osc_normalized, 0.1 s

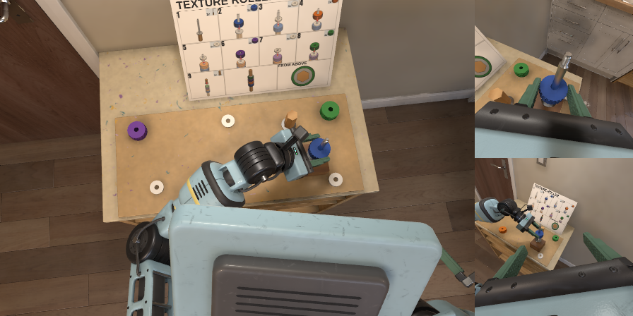R 238 -360 406, 90 15 -42, 33 -85 41, 110. L 474 -256 153, 3 -83 -56, -100 -2 -1, 51. Base. Camera 312 7 1030, 23 -7 -97, -33 -95 0

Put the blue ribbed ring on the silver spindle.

[0.000, 0.000, 0.000, 0.000, 0.000, 0.000, -1.00, -0.001, -0.001, -0.079, 0.000, 0.000, 0.000, 0.25, 0.000, 0.000, 0.000]
